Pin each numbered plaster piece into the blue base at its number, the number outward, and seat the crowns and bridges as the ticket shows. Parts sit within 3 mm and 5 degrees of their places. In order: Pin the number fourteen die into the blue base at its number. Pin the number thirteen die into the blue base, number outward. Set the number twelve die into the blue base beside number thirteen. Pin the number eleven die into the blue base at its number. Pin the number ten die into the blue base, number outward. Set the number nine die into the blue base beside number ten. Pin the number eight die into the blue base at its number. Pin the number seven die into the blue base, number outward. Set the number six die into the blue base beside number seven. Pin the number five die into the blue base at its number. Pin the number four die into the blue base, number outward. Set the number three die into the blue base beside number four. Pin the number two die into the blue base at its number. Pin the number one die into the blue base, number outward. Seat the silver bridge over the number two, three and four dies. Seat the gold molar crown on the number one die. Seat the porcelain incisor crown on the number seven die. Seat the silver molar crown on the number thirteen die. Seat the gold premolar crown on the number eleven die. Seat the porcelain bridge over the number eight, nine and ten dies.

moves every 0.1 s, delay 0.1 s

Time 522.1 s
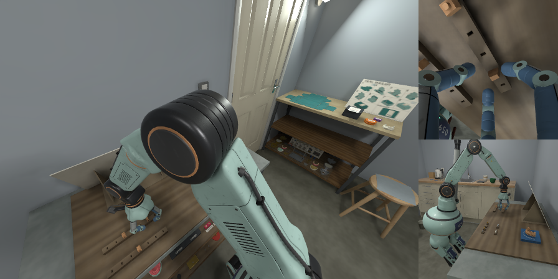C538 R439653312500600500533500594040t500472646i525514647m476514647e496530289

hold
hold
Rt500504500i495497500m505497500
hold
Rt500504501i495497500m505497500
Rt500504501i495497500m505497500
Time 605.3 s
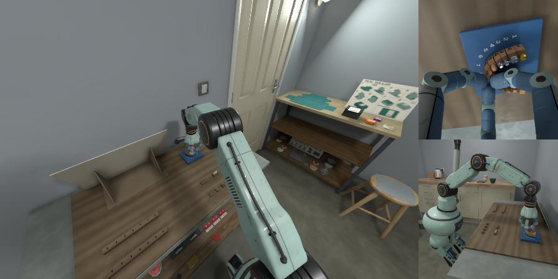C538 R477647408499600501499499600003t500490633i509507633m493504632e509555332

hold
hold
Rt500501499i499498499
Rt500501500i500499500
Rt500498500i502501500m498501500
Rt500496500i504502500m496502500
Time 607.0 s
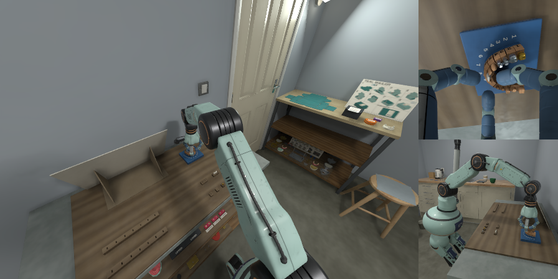C538 R477646408499600501499499600024t500480632i517510633m483510632e509555332

R513494488500504500500
R525496478500508500500
R537498468500512500500
R545499461499514500500
R548499456499515500500
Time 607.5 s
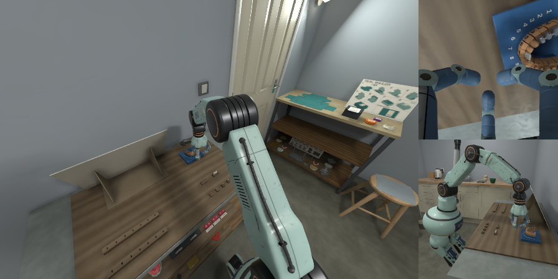C538 R490644396499600502514498599024t500480632i517510633m483510632e514543324

R550499455499516500500
R550500456499516499500
R548505457498516499500
R545511459498515499500
R536516468499512499500
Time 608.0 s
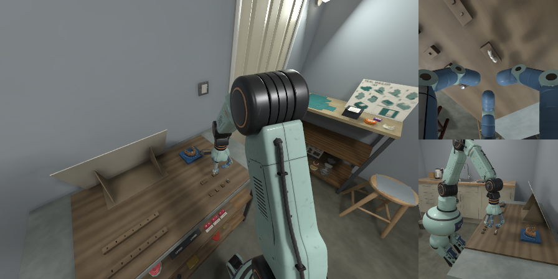C538 R517646372499600501543500590024t500480632i517510633m483510632e526527309

R526518478499508499500
R514516488499504499500
R505512495
R501506499
hold
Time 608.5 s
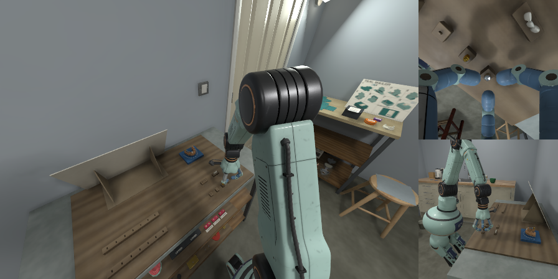C538 R527654363500600500552500585024t500480632i517510633m483510632e529525307

R500500500
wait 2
R500502500
R500504500500501500500
R500505499
R501504499
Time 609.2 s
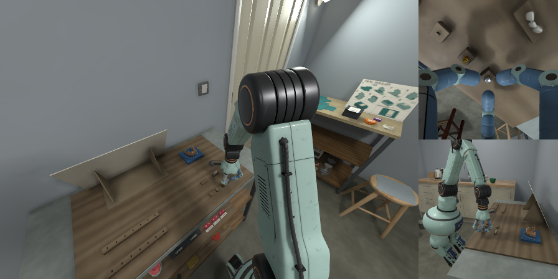C538 R527655363500600500553500585024t500480632i517510633m483510632e529526308

hold
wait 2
Rt500505500i495497499m504498500
hold
Rt500505500i496497500m504498500
Rt500504500i496497500m504498500
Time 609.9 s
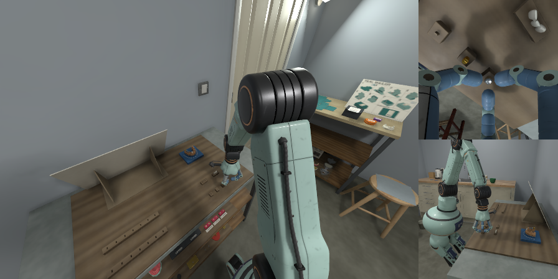C538 R527656363500600500553500585017t500484632i514508632m485509632e529526308

Rt500504500i496498500m504498500
Rt500504500i496498500m504497500
Rt500504500i496498500m504497500
Rt500504500i496497500m504497500
Rt500504500i496497500m504498500
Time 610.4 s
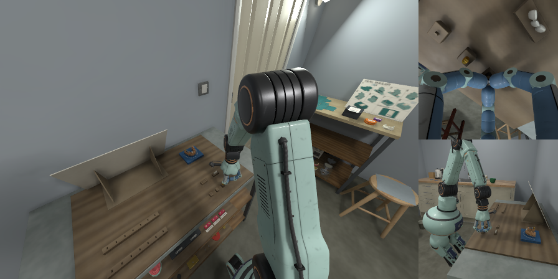C538 R527656363500600500553500585004t500490632i509505633m490505632e529526308

Rt500501499i498499499m502499499
R500501500i498499498m502499498
hold
hold
R500499500i498500498
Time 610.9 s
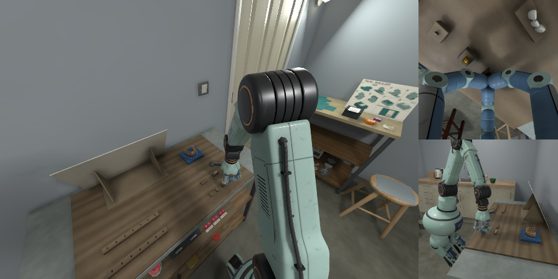C538 R527656363500600500553500585002t500491633i508504633m491505633e529526308

R500498500
R500498500
R500497500
R500495500
R500494500
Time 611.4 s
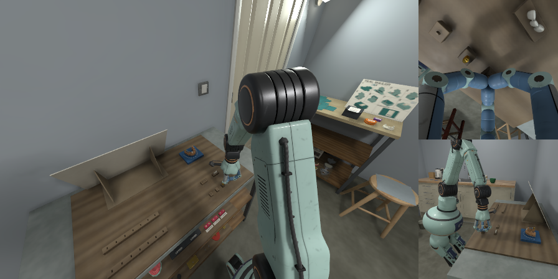C538 R527655363500600500553500585003t500491633i508504632m491505633e529526308

R500494500
R500495500
R500496500
hold
R500499500
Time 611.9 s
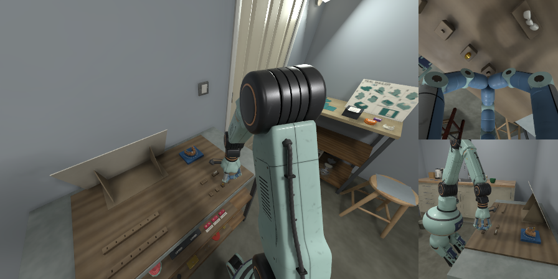C538 R527652363500600500553500585003t500491633i508504632m491505633e529525306

hold
hold
hold
R499493501500499500500
R498486502
R495482506500497500500
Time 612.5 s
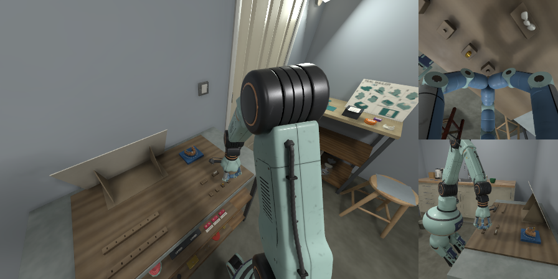C538 R527650364500600500552500585003t500491633i508504632m491505633e530524305

R490481511500494500500
R484486518500490500500
R479494523500486500500
R473498529500482500500
R469500533500480500500
